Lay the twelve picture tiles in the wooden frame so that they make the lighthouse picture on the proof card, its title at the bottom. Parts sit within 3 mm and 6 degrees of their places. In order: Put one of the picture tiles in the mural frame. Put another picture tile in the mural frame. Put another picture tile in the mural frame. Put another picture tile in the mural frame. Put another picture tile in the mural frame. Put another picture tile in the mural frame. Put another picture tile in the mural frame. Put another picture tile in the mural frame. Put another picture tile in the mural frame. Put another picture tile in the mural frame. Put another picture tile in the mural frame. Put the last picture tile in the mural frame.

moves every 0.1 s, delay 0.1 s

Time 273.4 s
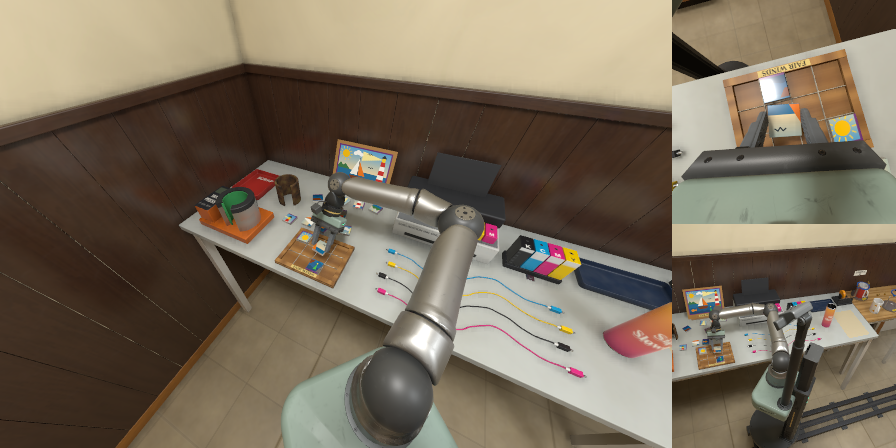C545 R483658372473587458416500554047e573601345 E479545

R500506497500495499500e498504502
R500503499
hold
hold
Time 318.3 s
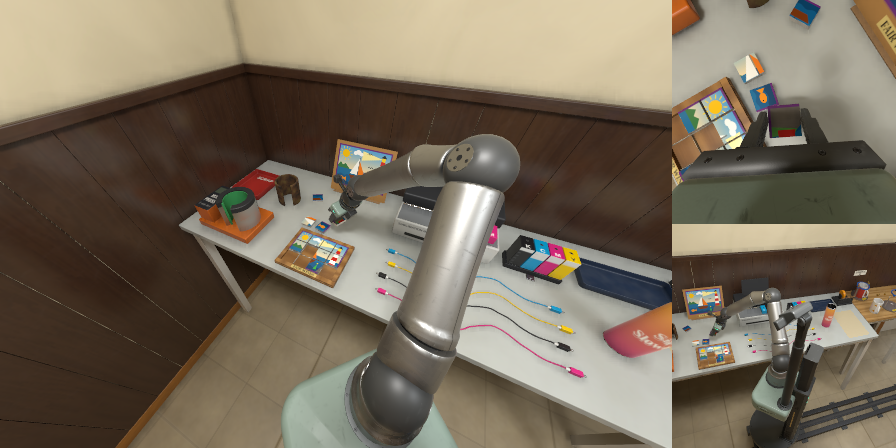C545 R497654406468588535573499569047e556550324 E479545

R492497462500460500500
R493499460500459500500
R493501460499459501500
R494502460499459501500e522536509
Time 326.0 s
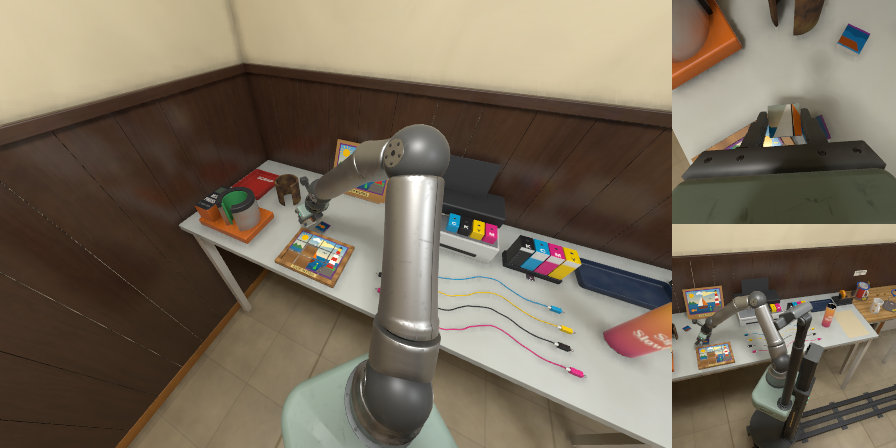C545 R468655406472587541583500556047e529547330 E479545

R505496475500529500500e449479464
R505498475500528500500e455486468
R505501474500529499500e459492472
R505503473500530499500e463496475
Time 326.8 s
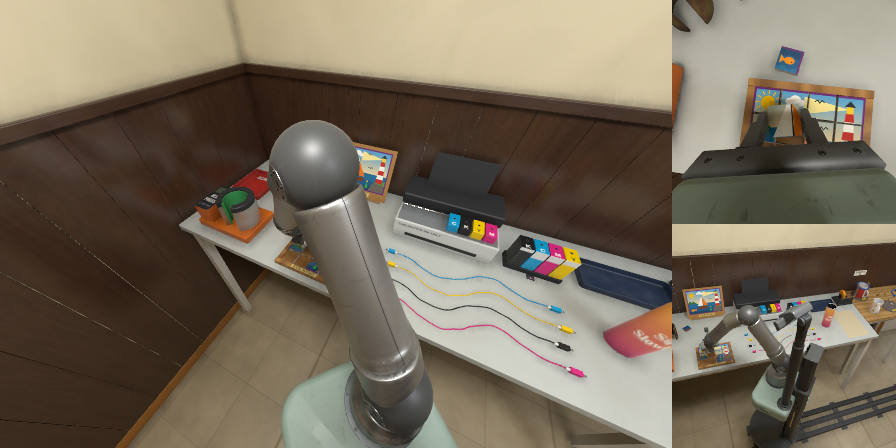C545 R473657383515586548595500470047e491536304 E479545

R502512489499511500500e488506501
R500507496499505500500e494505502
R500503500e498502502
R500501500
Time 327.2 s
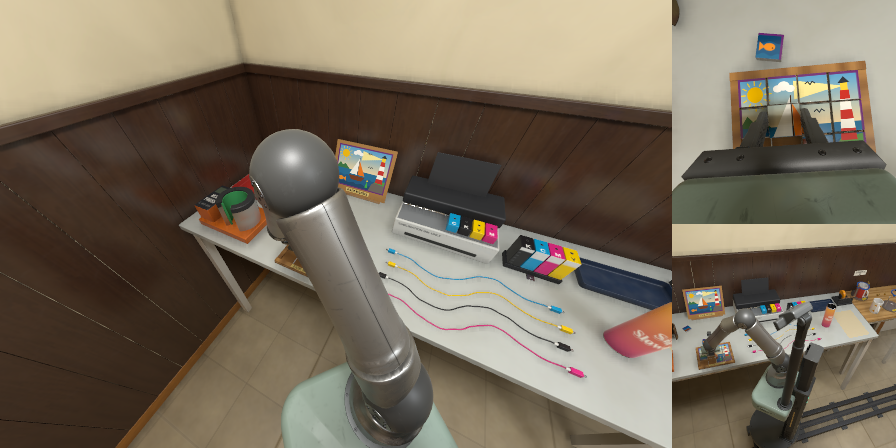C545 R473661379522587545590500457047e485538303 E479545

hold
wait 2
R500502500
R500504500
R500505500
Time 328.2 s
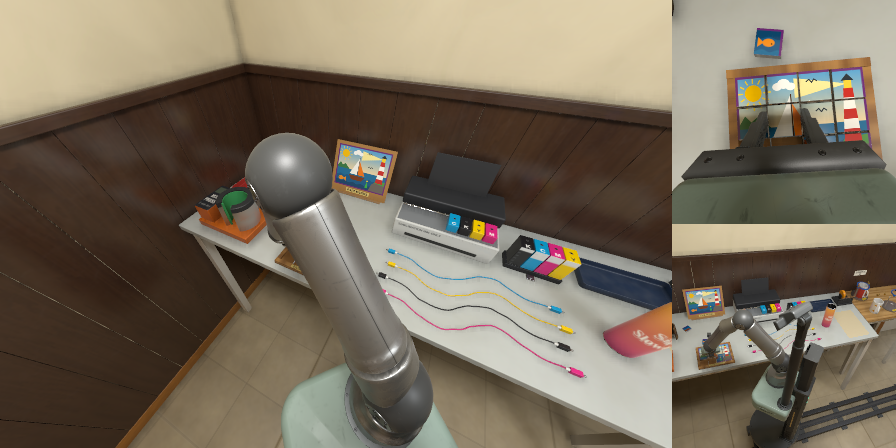C545 R473663379522587545590500456047e483540304 E479545

R500502500
R500501500
hold
hold
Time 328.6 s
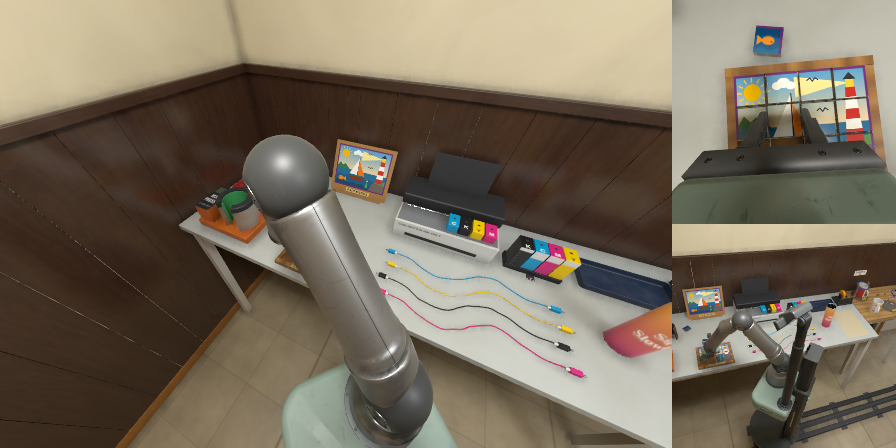C545 R473665379522587545590500456047e483540305 E479545

R500500500500500500516
hold
hold
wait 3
R502490505
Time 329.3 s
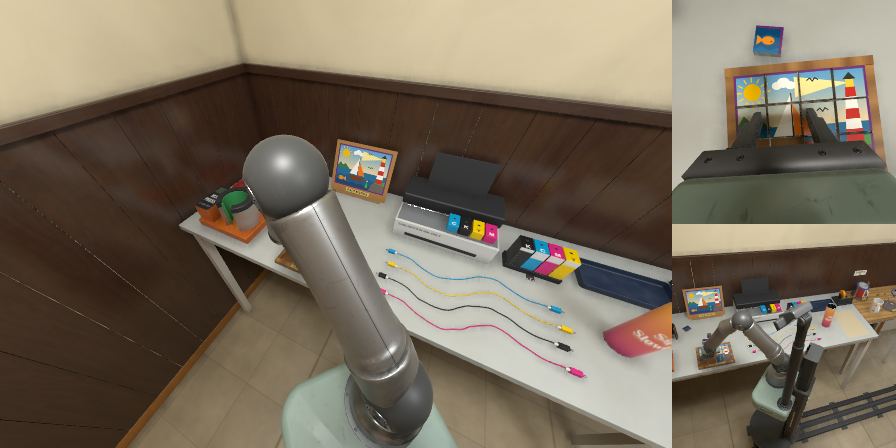C545 R473665379522587545590500456063e483540305 E479545

R504480512500502500500
R510477529500505500500
R515481545500508500500
R519491554499509500500
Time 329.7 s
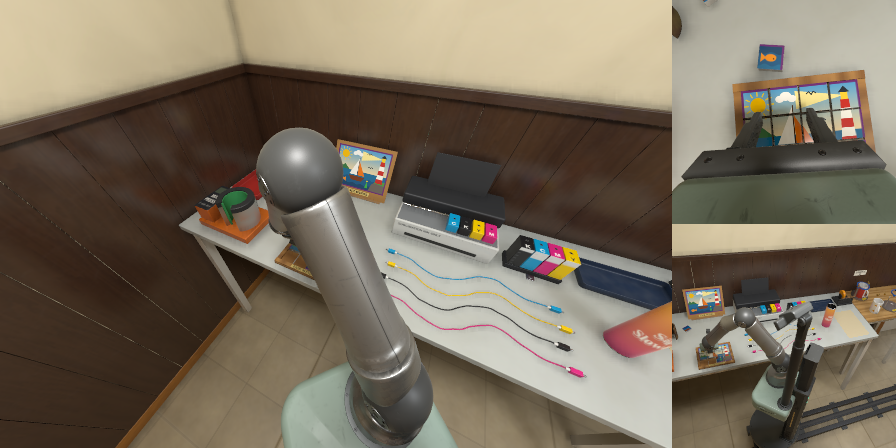C545 R474659383523587544589500455063e488539306 E479545

R519501554499508500500
R515509543500507501500
R510513530501505501500
R505510515
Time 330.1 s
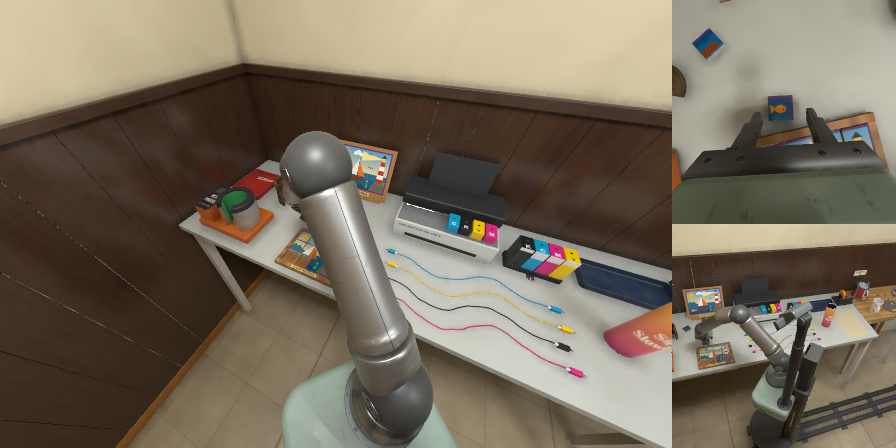C545 R483657407528587539582500442063e490546320 E479545

R502507506500501500500
hold
hold
hold
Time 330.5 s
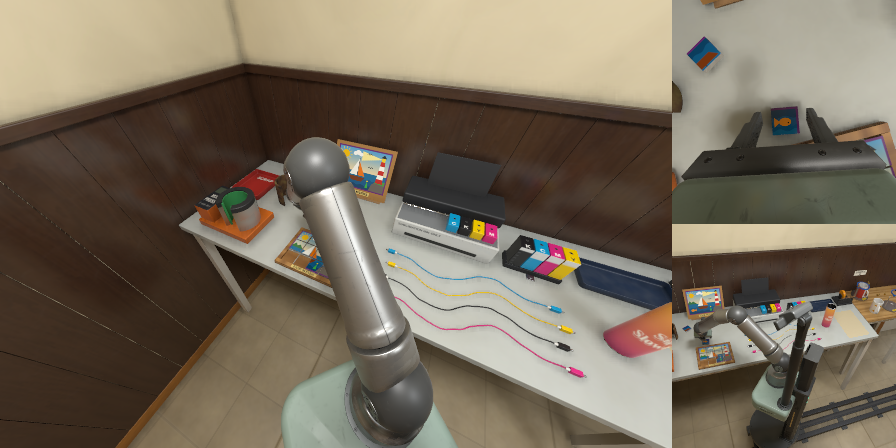C545 R485661412529587539580500440063e490550324 E479545

hold
hold
R500504500
R500509500
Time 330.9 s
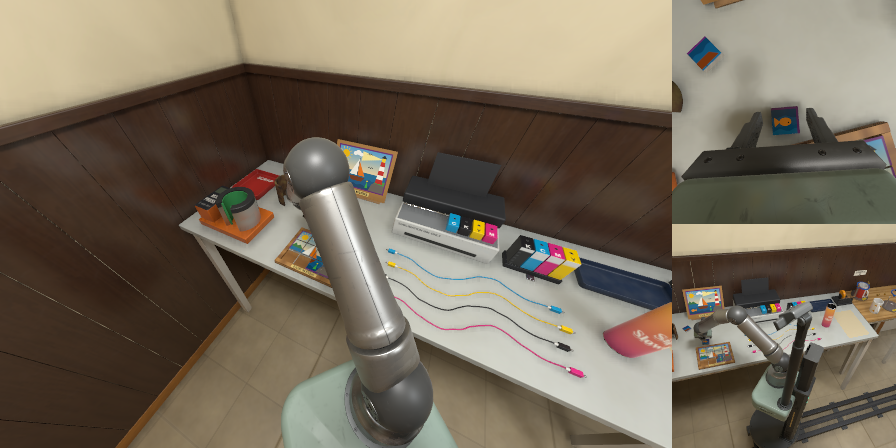C545 R485661412529587539580500440063e490550324 E479545

R500511500
R500511500
R501511500
R500510500
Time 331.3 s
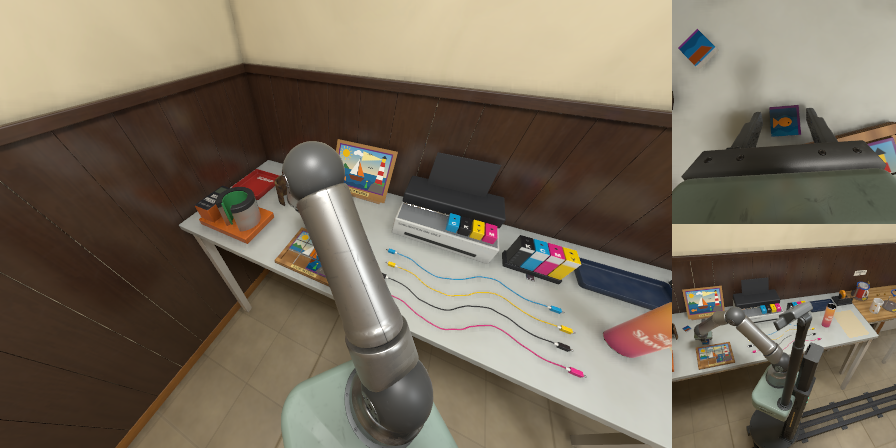C545 R485665412529587539580500440063e488552326 E479545

R500507500500499500500
R500504500
R500502499
hold
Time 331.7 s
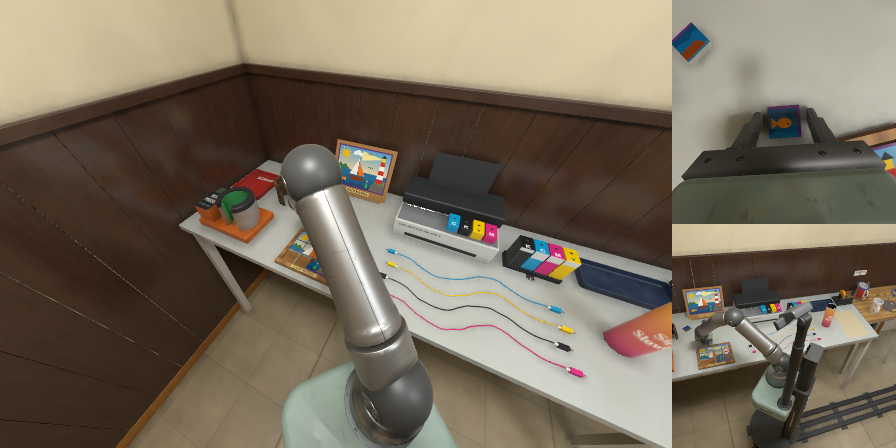C545 R485668412529587539581500441063e487553327 E479545

hold
R500500500500500500475
hold
hold
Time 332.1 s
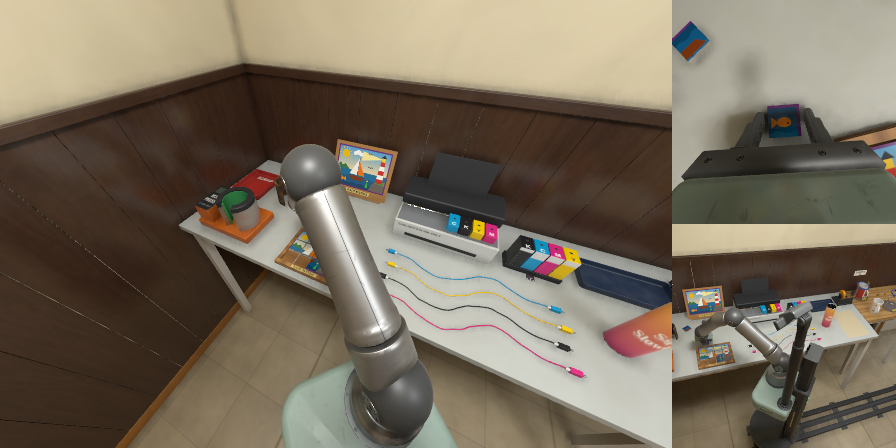C545 R485668411529587539581500441047e487553327 E479545

hold
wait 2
R499491499500496500500e507493496
R496481497500490500500e513485491
R493477493500479500500e519478485
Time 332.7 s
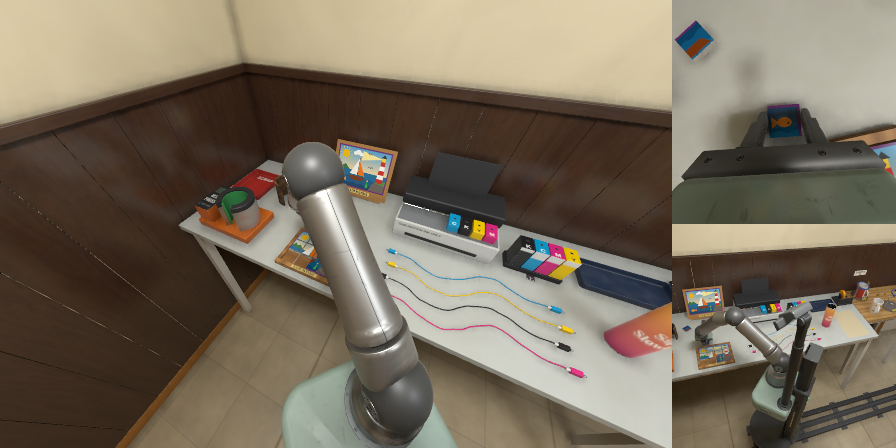C545 R484666411527587541583500445047e488552326 E479545

R489479489500469500500e525475482
R487482486500464500500e529477484
R486487485500463500500e533482489
R486491485500464500500
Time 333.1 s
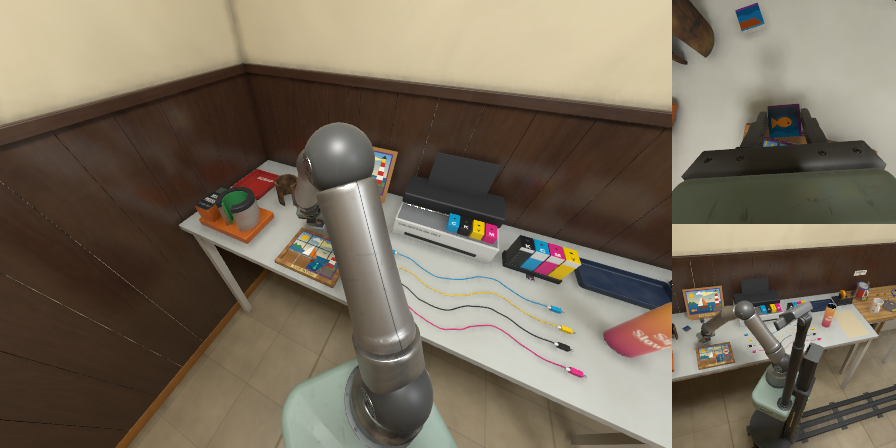C545 R479657406506587549599499490047e498542319 E479545

R487493485500465501500
R488495486499465501500
R489496487499466500500
R488497486500466500500e554510513
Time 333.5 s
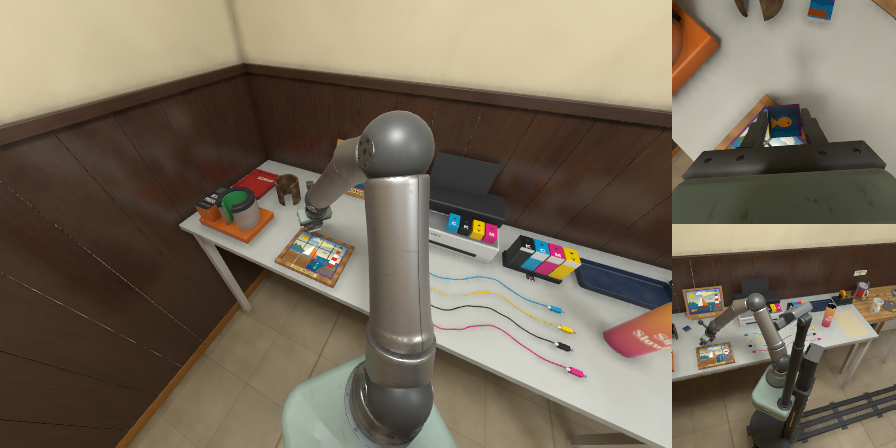C545 R473654399480587544590499543047e517539319 E479545

R487498484500466501500e556517516
R488499484499466501500e561528520
R489499485499465501500
R488499484500463501500
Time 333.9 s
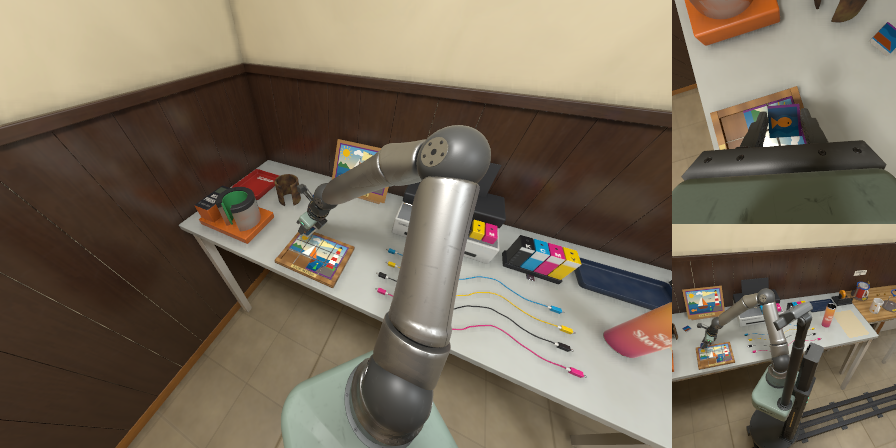C545 R468653392460588528557499582047e541546326 E479545

R488499484500463501500
R489501483500463500500
R489502483500463500500
R489503482499462500500
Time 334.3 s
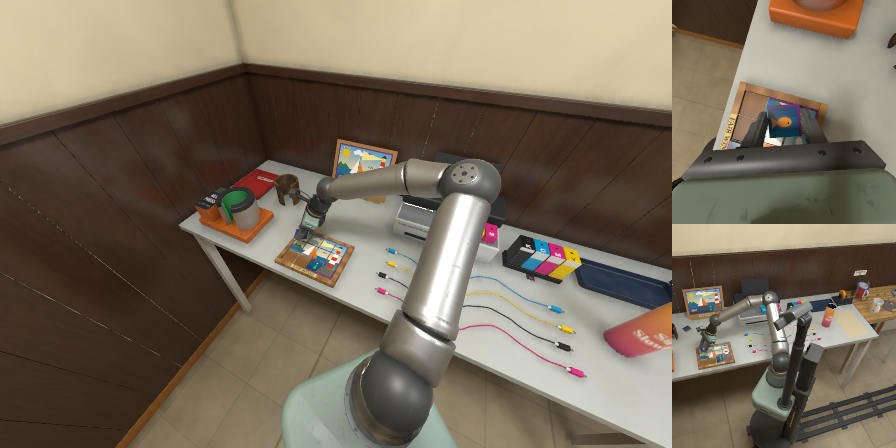C545 R463653385451587502503499600047e560565336 E479545

R489504482499462500500
R489505482500462500500
R490506482500462500500e483529521
R491507483500463500500e478527520
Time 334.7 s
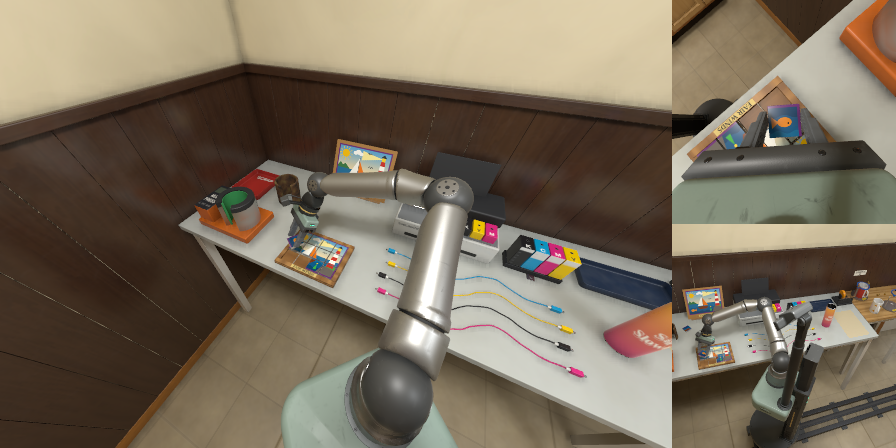C545 R459654378457587477453500588047e560581346 E479545

R491509484500465500500e475521517
R493510487500471500500e478517513
R495511491500479500500e481513510
R498509495500488500500e490508505
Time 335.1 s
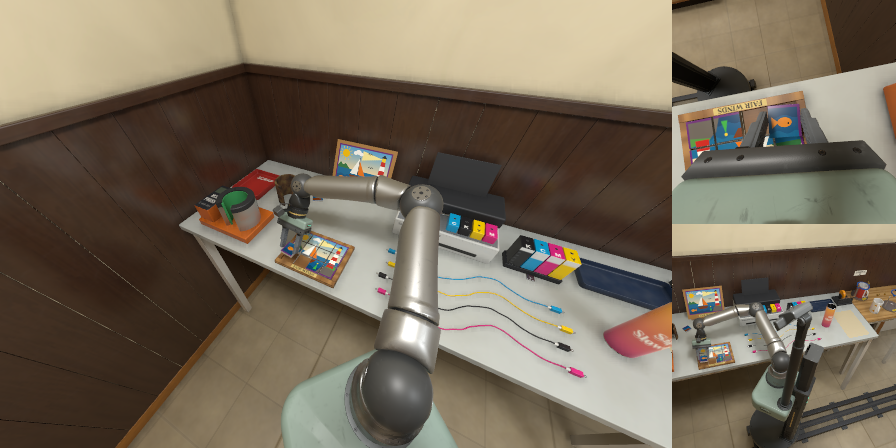C545 R455659370475587457413500550047e550592353 E479545

R499506497e496504502
R500502499501499500500
R500500500
hold
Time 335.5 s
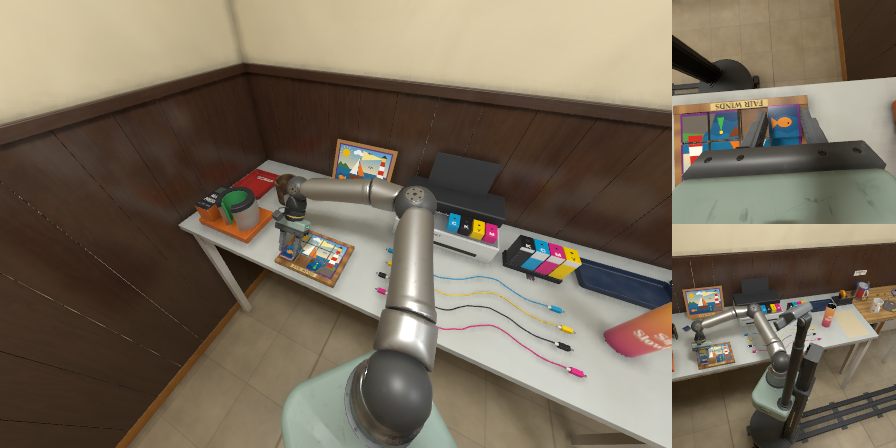C545 R454661369479587456410500543047e547594355 E479545

hold
R500503500
R500505500
R500506500
R500506500
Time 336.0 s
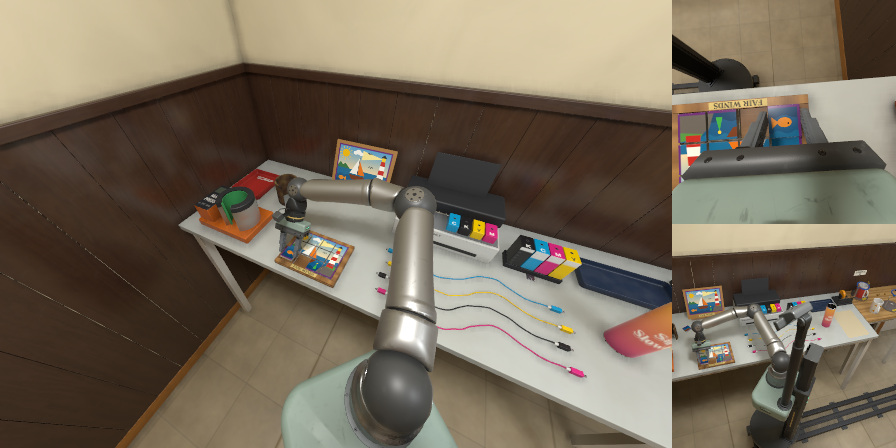C545 R455662369479587456410500543047e547594355 E479545

R500506500
R499506500
R499505500
R500503500
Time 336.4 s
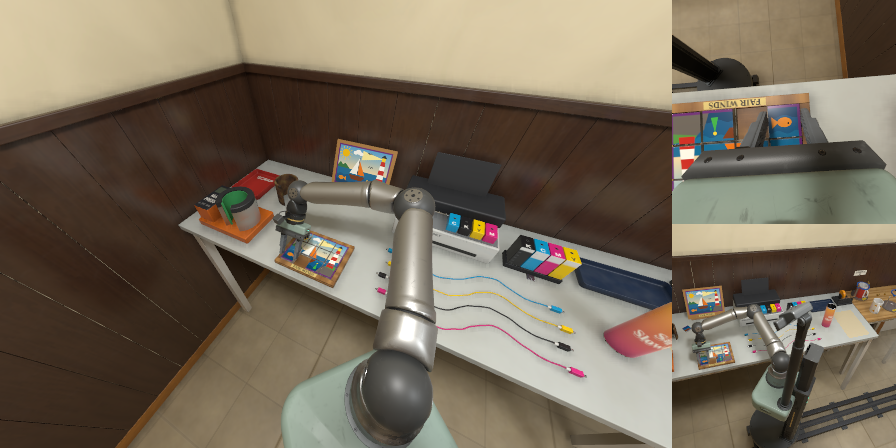C545 R454665369478587456410500543047e547595355 E479545

hold
hold
hold
R500500500500500500516
hold
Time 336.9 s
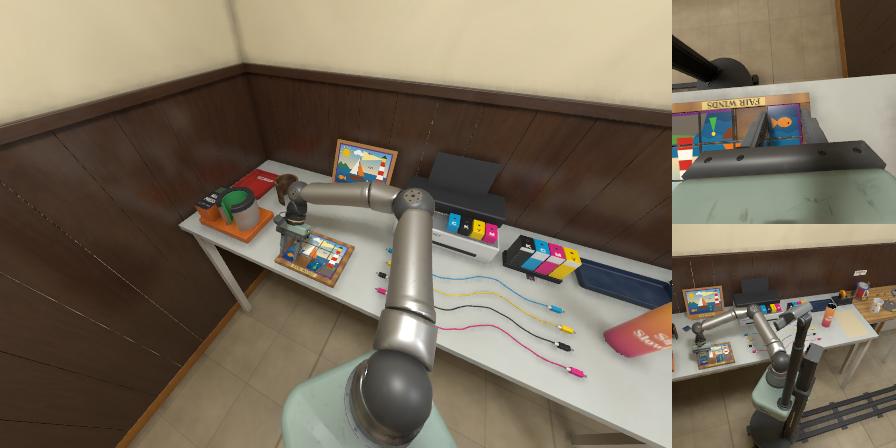C545 R454665369478587456410500543047e547596356 E479545

hold
hold
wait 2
R501491505500504500500
R502482513500511500500
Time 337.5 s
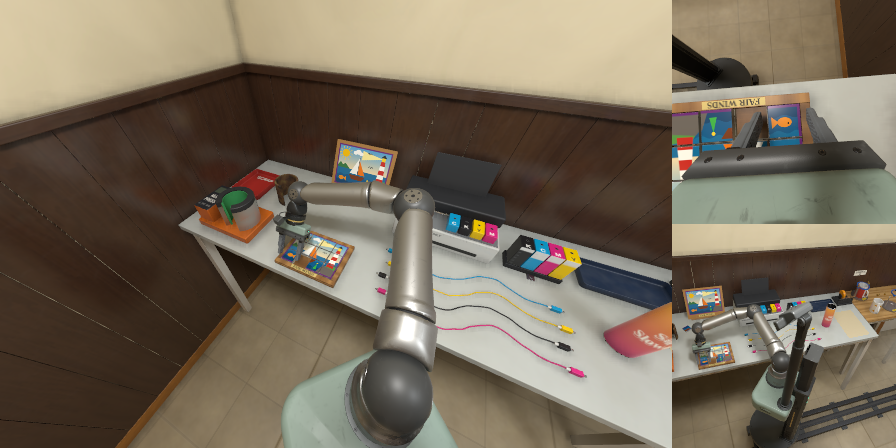C545 R454665369478587456410500544063e547596355 E479545

R505479526499522500500
R507480539499532500500e517490492
R508484545500537500500
R509489548500540501500
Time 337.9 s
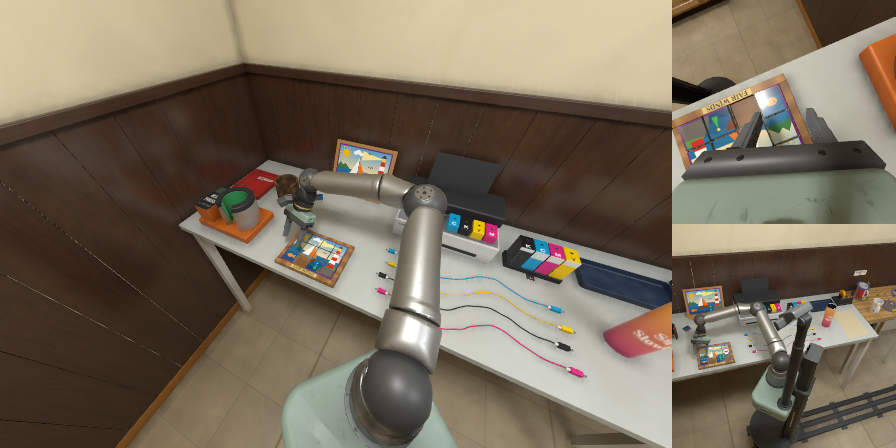C545 R457656383463587467434500575063e551591353 E479545

R509493549500540501500
R510495550500540500500
R510496549500540500500
R511497549500540501500e495482494
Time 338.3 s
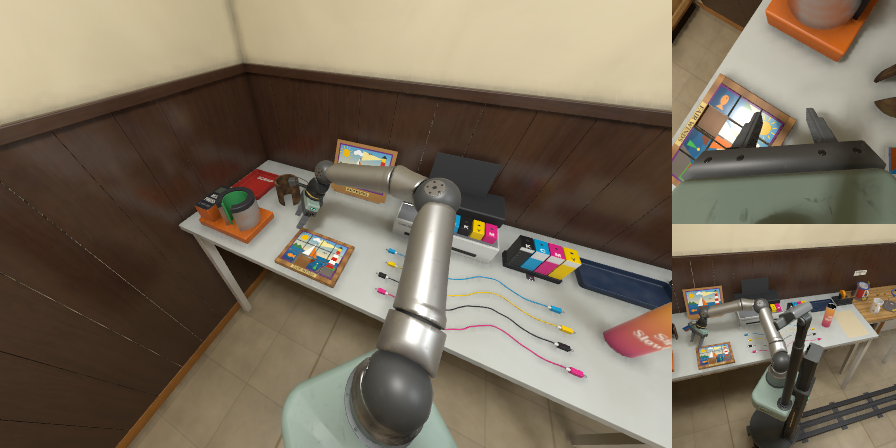C545 R461653405451587494489500599063e555584349 E479545

R511499549501540501500e488482496
R511501548501540500500e479479497
R511501547500539500500
R511502547500538500500
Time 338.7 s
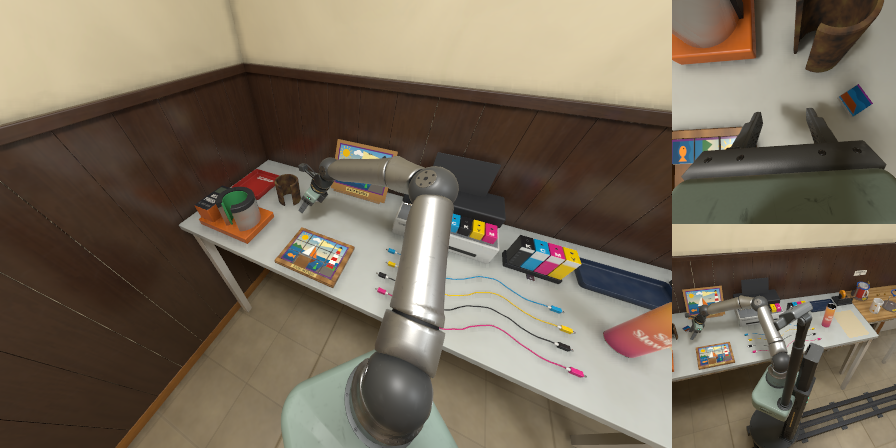C545 R466653427456586524549501587063e550575347 E479545

R511504546501538499500
R512506545501538499500
R512507543501537500500
R511509540501535500500
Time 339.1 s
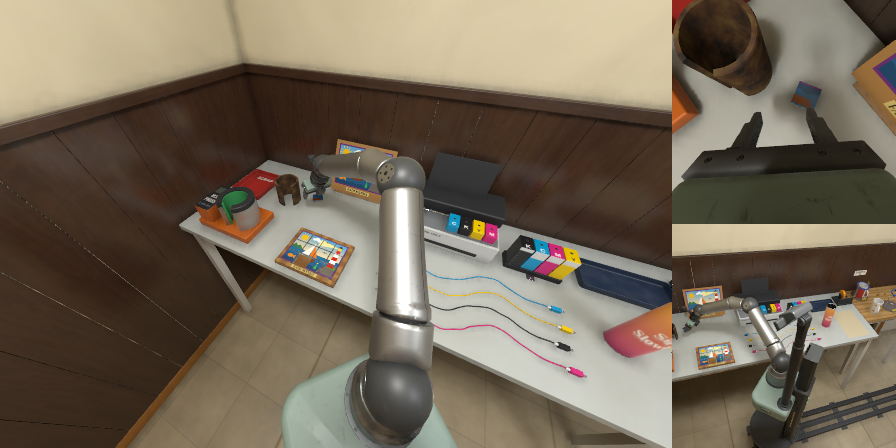C545 R471654445473586543585501552063e532570348 E479545

R508510533500529499500e462521510
R506512524500521499500
R504511513500512499500
R501507504500505499500
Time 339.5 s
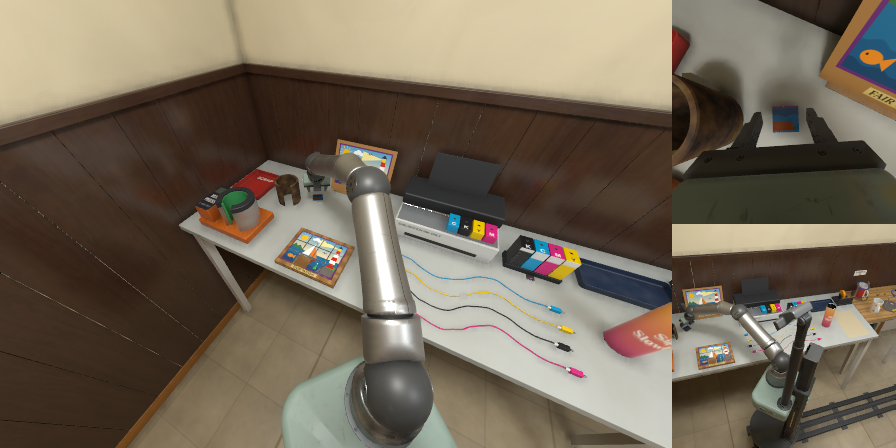C545 R475659460495586551600501509063e515578352 E479545

R500503501
hold
hold
hold
R500504499
